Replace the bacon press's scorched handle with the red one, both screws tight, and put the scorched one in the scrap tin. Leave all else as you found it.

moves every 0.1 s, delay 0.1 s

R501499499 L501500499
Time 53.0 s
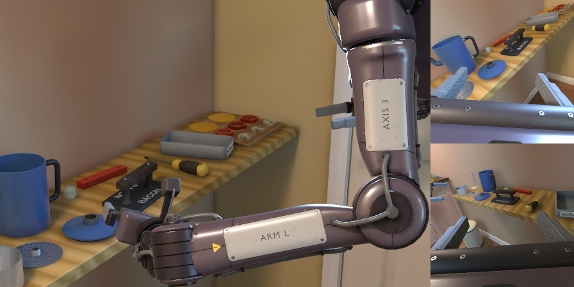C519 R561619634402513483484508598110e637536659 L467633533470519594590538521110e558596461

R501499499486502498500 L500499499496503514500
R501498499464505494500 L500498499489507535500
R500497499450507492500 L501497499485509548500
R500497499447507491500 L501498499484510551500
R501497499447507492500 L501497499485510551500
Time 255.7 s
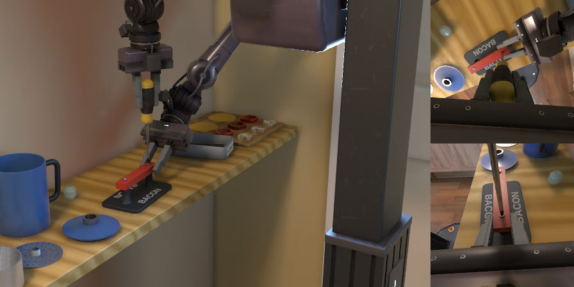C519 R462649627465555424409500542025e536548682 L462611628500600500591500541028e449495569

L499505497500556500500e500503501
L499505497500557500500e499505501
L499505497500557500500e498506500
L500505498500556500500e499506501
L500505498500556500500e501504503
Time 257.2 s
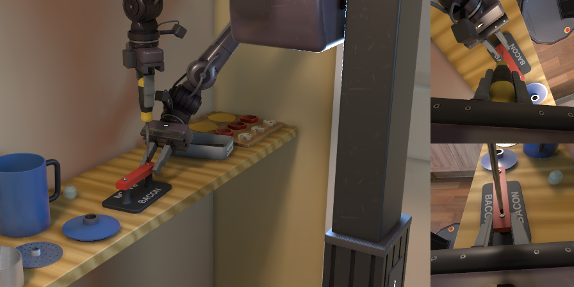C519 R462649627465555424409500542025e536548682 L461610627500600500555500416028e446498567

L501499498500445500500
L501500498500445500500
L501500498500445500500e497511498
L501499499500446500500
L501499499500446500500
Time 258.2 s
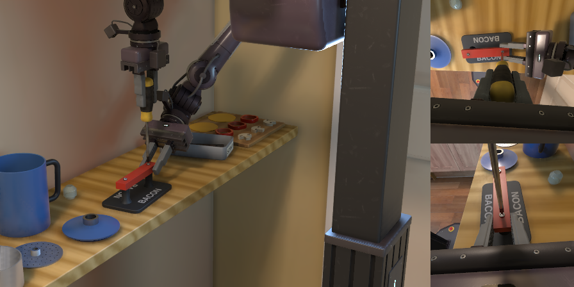C519 R462649627465555424409500542025e536548682 L462610627500600500546500589028e440512562

Re497502499 L500499499500445500500e502500503
L501499499500445500500e503500503
L501499499500445500500e500501501
L500499499500445500500e500499501
L499499499500445500500e500500501
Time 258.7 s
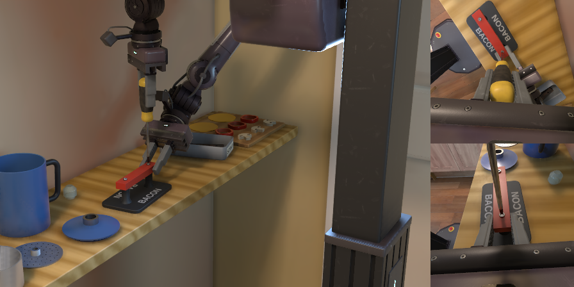C519 R462649627465555424409500542025e536548682 L462610628500600500446500584028e441512563

Re498501499 L500499499500445500500e501500502
L500500499500445500500e502503502
L500499499500445500500e501503501
L500500498500449499500e500501500
L500504498500468500500e501500502
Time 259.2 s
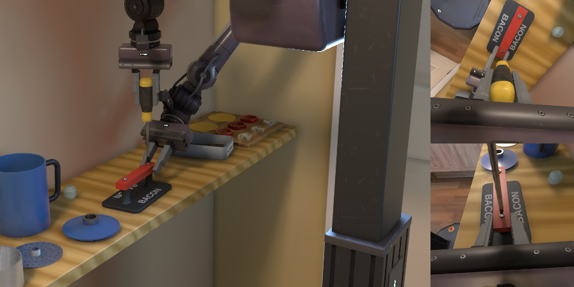C519 R461649627465555424409500542025e536548682 L462610628500600500400500496028e441512563

L499507498e502498504
L500506498500498500500e502499503
hold
hold
hold
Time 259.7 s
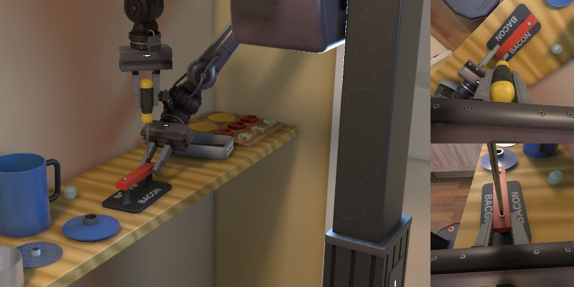C519 R462649627465555424409500542025e536548682 L461610628500600500403500477028e441511564

L500507498500524500500
L501507498500547500500
L501507497501555500500e505486505
L501507497501557500500
L501507497500558500500
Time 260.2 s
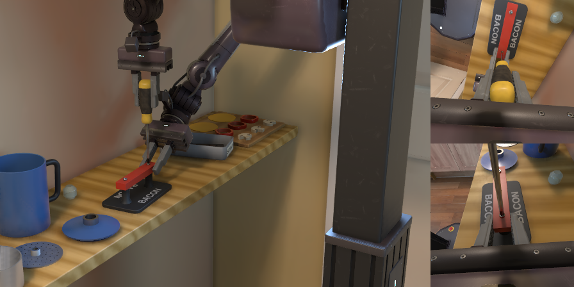C519 R462649627465555424409500542025e536548682 L461611628501600500408500539028e443507565

L501507497500556501500
L501507497500544501500e507491507
L501507497500530500500e506493506
L501507497500524500500
L501507497500523501500
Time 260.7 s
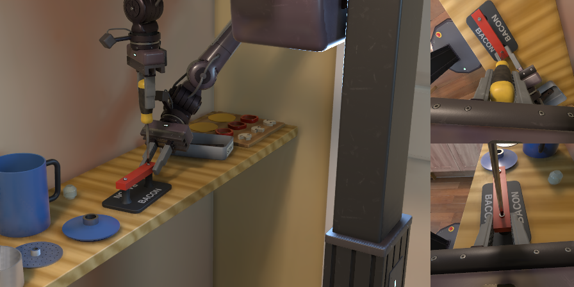C519 R462649627465555424409500542025e535548682 L462611628501600500458501591028e446499568

L501507497501523501500
L501507497501523500500
L501507497500523500500
L501507497500523500500
L501507497500523501500
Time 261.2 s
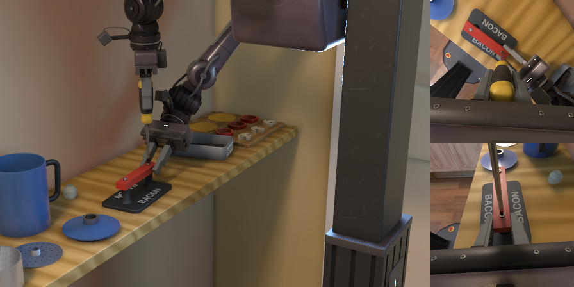C519 R462649627465555424409500542025e536548682 L462611628501600500491500600028e448496568

R500500499500500500500 L500499499500498500500
hold
hold
hold
hold
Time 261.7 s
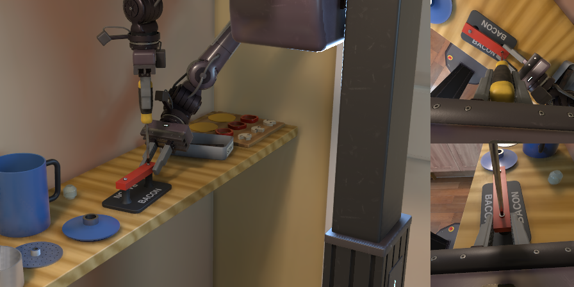C519 R462649627465555424409500542025e536548682 L461611628501600500493500600028e447496568

L501502498
L502505498501501501500
L502505497501508501500
L501505498500516500500
L500505498500519500500e501503502
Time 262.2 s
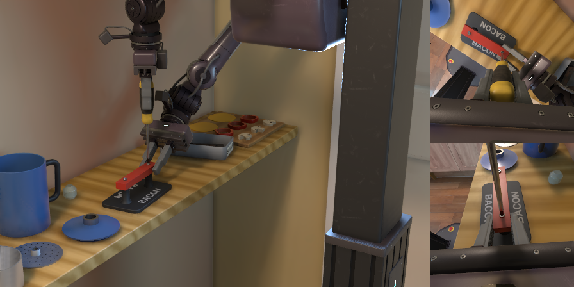C519 R462649627465555424409500542025e536548682 L462611628500600500501500600028e448496569

L501505498500521500500e500505502
L501505497500524500500
L501505497500524500500
L501505497500524500500e500504501
L501505497500524500500e499506501
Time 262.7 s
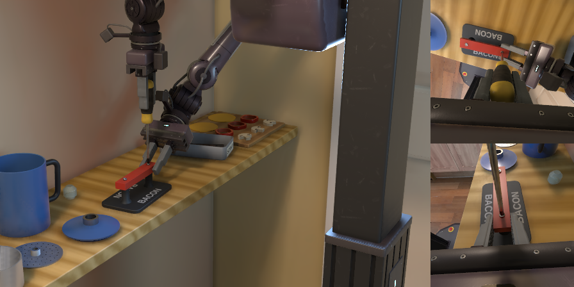C519 R461649627465555424409500542025e536548682 L462611628500600500532500595028e448495569

L500505497500524500500
L500505497500525500500e501504503
L501505497500525500500e499506501
L501505497500525500500
L501505497500525500500
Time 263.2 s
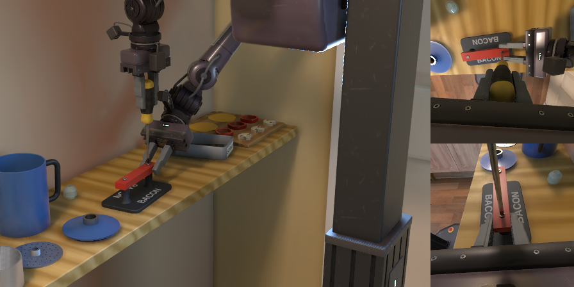C519 R461649627464555424410501543025e536548682 L462611628500600500564500577028e448496568

L501505497500525500500e502502503
L501505497500525500500e499505501
L501505497500524500500e501504503
L501505497500518500500
hold
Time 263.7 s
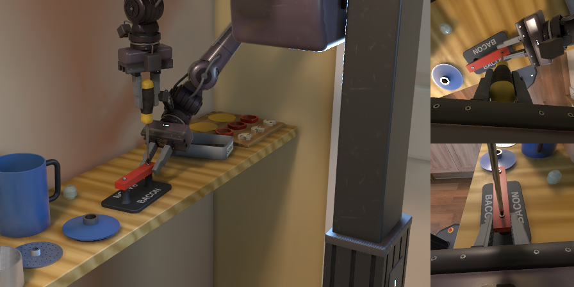C519 R461649627464555424410501543025e536548682 L462611628500600500585500552028e448496568

hold
L501503498500500500500
L501500499500494500500
L501497499500494500500
L501494499500497500500
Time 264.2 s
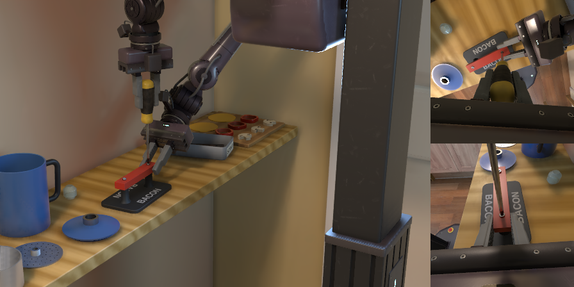C519 R461649627464555424410501543025e536548682 L462611628500600500584500555028e448496568

L501491498
L500490497
L497492493500501500500
L494495486500503500500
L489495474500506500500
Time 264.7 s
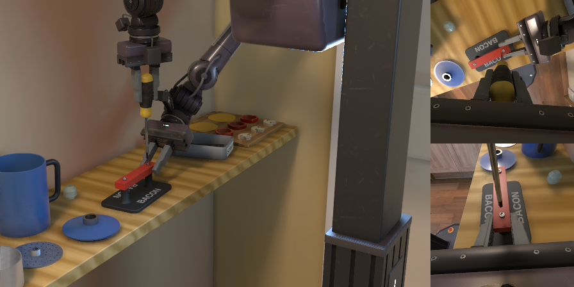C519 R461649627464555424410501543025e536548682 L461607626500600500584500555028e447494566

L484495464500508500500
L483498460500509500500
L483500462500509500500
L488501471500506500500e488501476
L492501481500504500500e491506484
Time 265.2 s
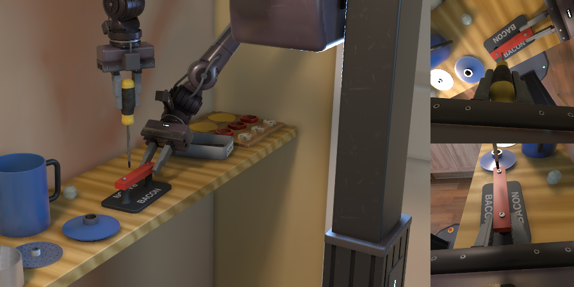C519 R461649627464555424410501543025e536548682 L452606608500600501591500542028e440488552

L497501491
L499500497
hold
hold
L500505499500502500500
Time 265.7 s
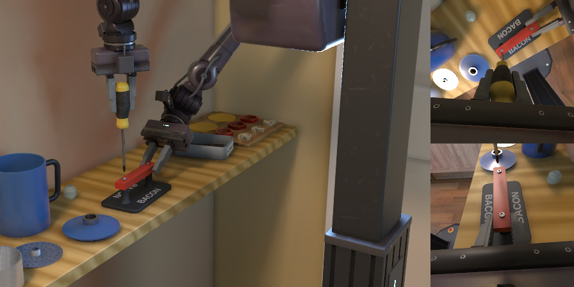C519 R461649627464555424410501543025e536548682 L451606605500600500592500540028e438489547

L500511499500504500500
L500512499
L500510499
L500506499
hold
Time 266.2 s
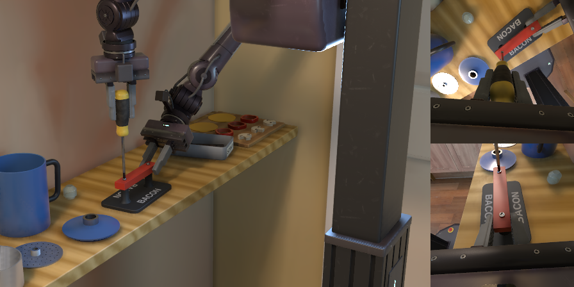C519 R461649627464555424410501543025e536548682 L451610605500600500593500536028e437492549

hold
L500505499499508500500e497510501
L500506499500516500500e497511501
L500506498500519500500e499504501
L500506498501520500500
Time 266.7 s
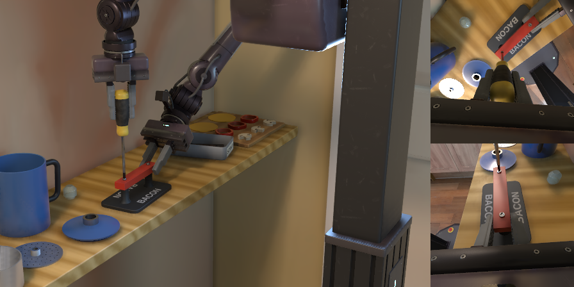C519 R461649627464555424410501543025e536548682 L451610605500600500598500522028e437494549

L500506498500520500500
L500505498500519500500e497508499
L500505498500519501500
L500505498501520500500
L500505498501523500500
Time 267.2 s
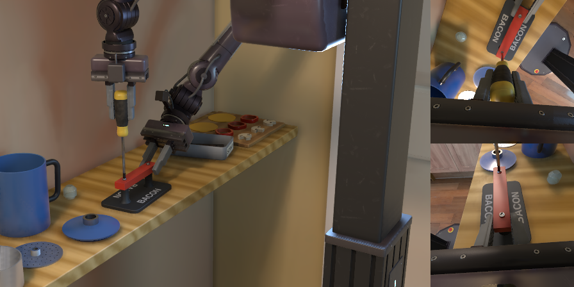C519 R461649627464555424410501543025e536548682 L451611605500600500599500489028e437494549

L500505498500523501500e500504503
L500505498500520501500e499506502
L500505498500515501500e498506500
L500505498500512501500
L500505498500512501500
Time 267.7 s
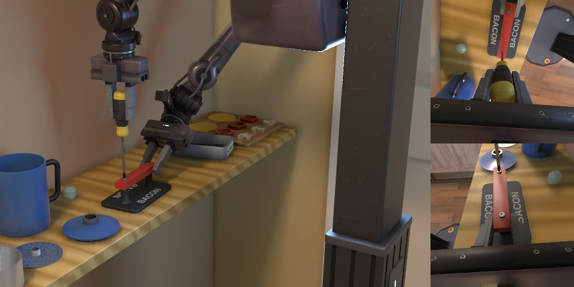C519 R461649627464555424410501543025e536548682 L451611605500600500593500464028e436494548

R500500499500500500500 L500500499500498500500
hold
hold
hold
hold
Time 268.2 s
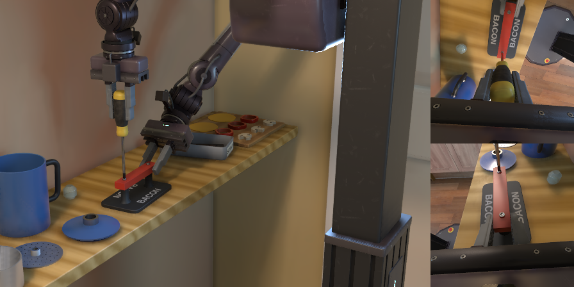C519 R461649627464555424410501543025e536548682 L451611605500600499594499465028e436495548

L500499498
L501499497501500501500
L501496498
L500493498
L500491499
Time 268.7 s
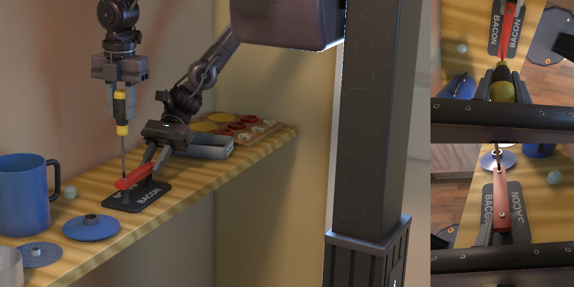C519 R461649627464555424410501543025e536548682 L451610605499600500594501465028e436494547

L501489499
L501488499500498500500
L500487499500496500500
L500483498500495499500
L501480498500495500500
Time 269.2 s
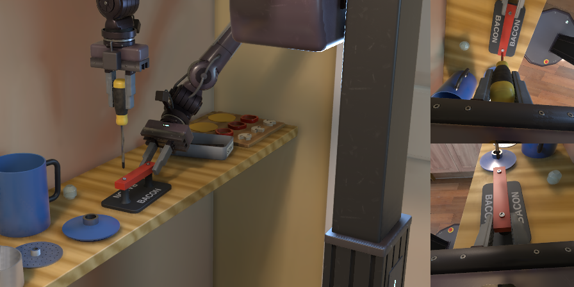C519 R461649627464555424410501543025e536548682 L451603605500600500595500468028e437491546

L501483499500495500500
L500488499500493500500
L500494499500476500500e498502497
L501498499500457500500e496508497
L501500498500449500500
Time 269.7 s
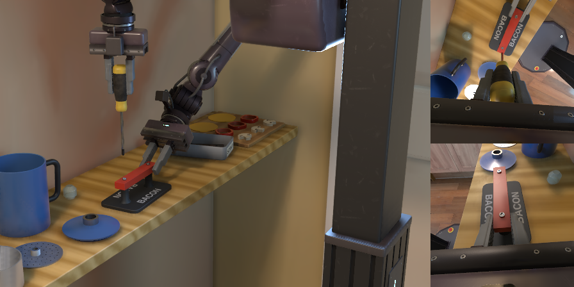C519 R461649627464555424410501543025e536548682 L451597605500600500600500498028e437488542

R500500499500500500515 L501500498501451500500
L501500499501469500500
L501499499
hold
L501499499500500500500
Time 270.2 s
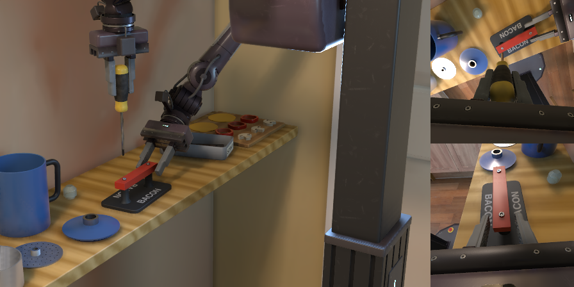C519 R461649627464555424410501543040e536548682 L451597605500600501585500552028e434493540

hold
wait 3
R500498498
hold
hold
hold
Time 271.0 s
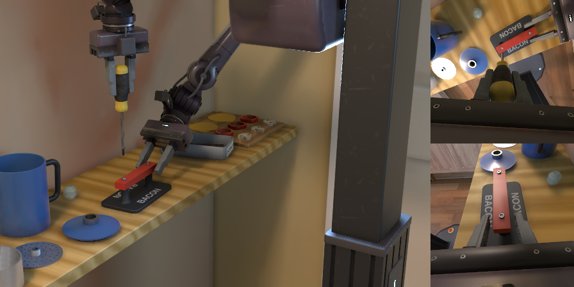C519 R461649627464554424410501543040e536548682 L451597605500600501585500552028e434493540

R502496501 L502499500502498499500
R503491504 L504498503504496498500
R504485507501500499500 L506500507506494496500
R505480509502501499500 L509504510509491495500
R506479511505502497500 L510508512511489494500
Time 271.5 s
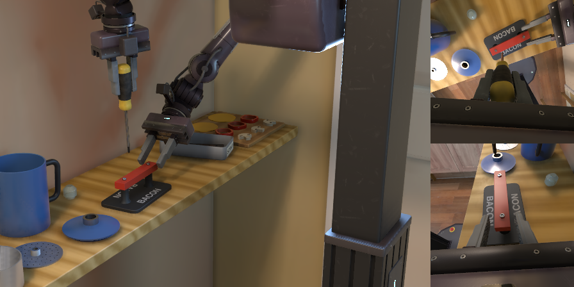C519 R462644630464556425410501543040e538545684 L453597608504600508581492558028e433495538

R507481510507503494506 L510511513512489494500
R506484511510504492500 L510512512512489493500e495518488
R507486512512505491500 L509513512512489493500
R508487512513506490500 L509513512512489493500
R509489513514506490500 L509513511512488493500
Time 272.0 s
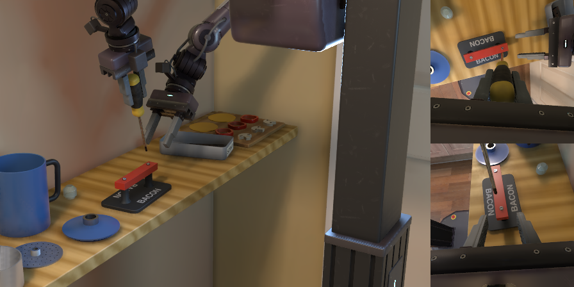C519 R466635637467572439414504551046e543533690 L458604615512594531565469570028e430504530

R509489515514506490500 L508513511512488494500
R509489515513506490500 L508513511512489494500
R510489515513506490500 L508513511512489493500
R510490516513505490500 L507514511512489493500
R510490516513505490500 L506514510512489494500
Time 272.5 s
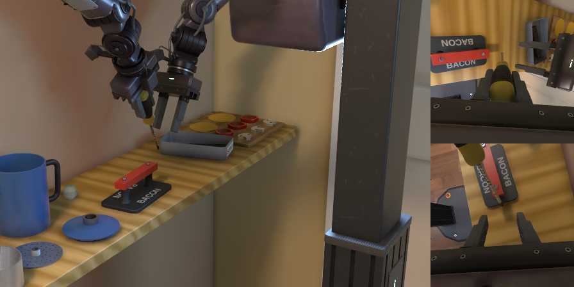C519 R471629645477590463422505562046e544523692 L462612622514583554543446572028e429518522

R510489516513506490500 L506513510512488494500
R511489516513506490500 L506514509512488493500
R511490516513506490500 L506514508512489493500
R511490515513506490500 L505514508512489494500
R510491514511505491500 L505514508511489494500e508526499
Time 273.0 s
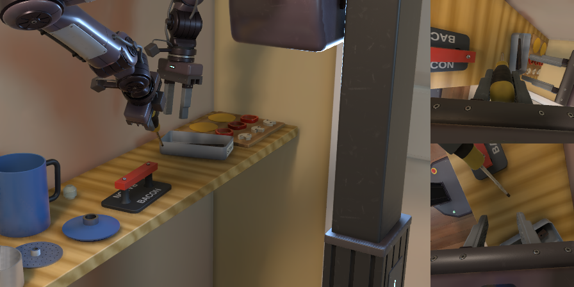C519 R476624655492599489430502571046e539516691 L465620628509567573520427565028e431534516

R507493510508503494500 L504514506511489494500e509525501
R505495507506505496500 L503513505511490494500e510525500
R503497503503521497500e493499497 L502510503508493496500e509520499
R502499500501539499500 L502505501505496498500
R501500499500547500500 L501501500502498499500
